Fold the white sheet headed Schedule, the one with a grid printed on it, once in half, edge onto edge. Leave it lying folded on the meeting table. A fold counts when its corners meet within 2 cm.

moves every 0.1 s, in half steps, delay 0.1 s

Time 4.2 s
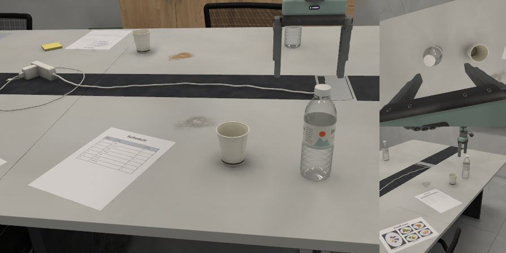C528 R553580453500600500401500517110e553513507

hold
R486496504496490500500
R464486510489476498500e522506529
R440480521487468499500
R415478523486466501500
R401488524488466505500
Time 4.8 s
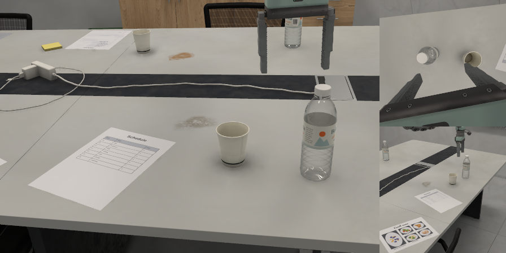C528 R544576455502600492400502499110e556513511

R396498521493466508500
R396506516498466508500
R391512513501468510500
R396518512504468509500
R396522509505468507500
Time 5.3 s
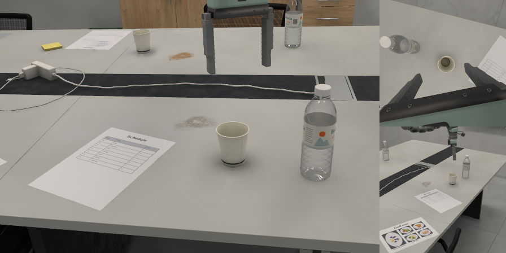C528 R516578460500599489405496469110e548516512

R397526507504470505500
R398530508504470505500
R400534509504470505500
R401536508505472503500e419520488
R401538508505474503500
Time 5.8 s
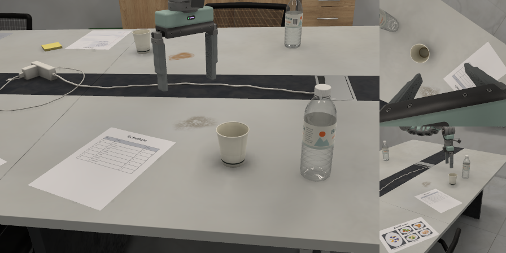C528 R489586463499600493418495443110e528522507

R404540507506474501500
R405544508504474500500
R406546506503474499500
R409550505503476499500
R413554503503476499500
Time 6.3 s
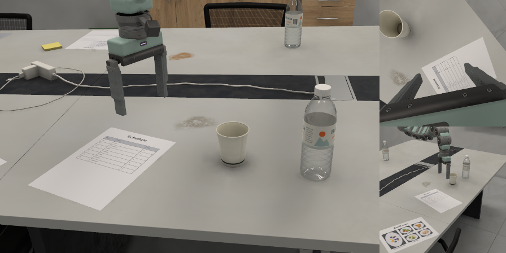C528 R466596465499600498432498426110e503528506

R417560503503478499500
R425568503500480500500e403504520
R433572500497482501500
R449576501496484500500
R469568498
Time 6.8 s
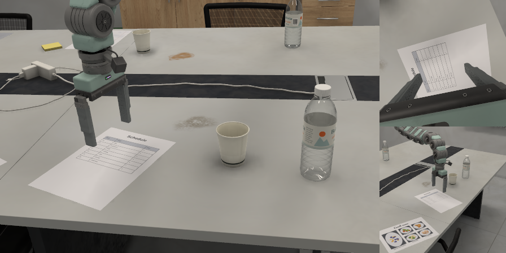C528 R444616466501600502450502413110e476531509

R483552497
R498530496
R500510493
hold
hold
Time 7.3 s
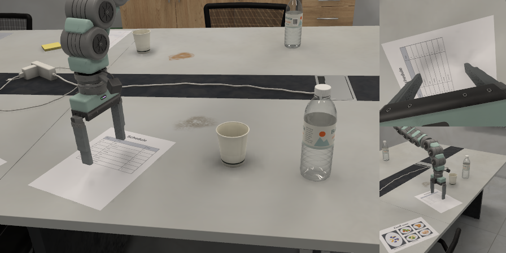C528 R440626466500600500452500412110e466534511

hold
hold
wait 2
R499498497
hold
hold
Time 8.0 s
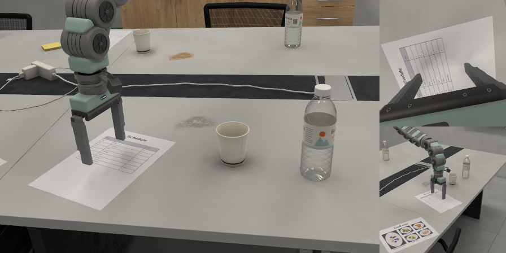C528 R440625466500600500452500412110e467534511

R502502501
hold
R502504501500498500500
R502516501
R500528500
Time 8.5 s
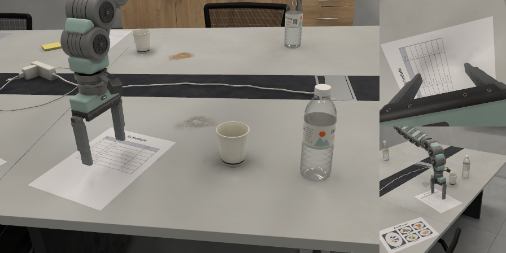C528 R440626466500600500452500412110e467534511

R501532498502498501500
R499528497
R501520498
R498514499
R502508501
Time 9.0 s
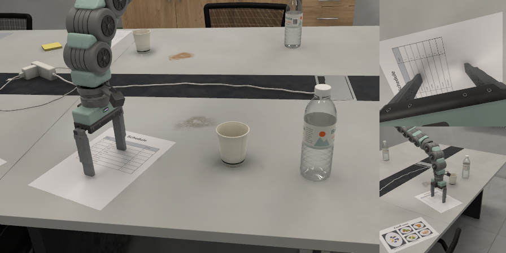C528 R440633466500600501453500412110e462533509

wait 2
R502506504500500500490
R502508504500500500490
R502508504500500500490
R502506504
hold
R502506504500500500490
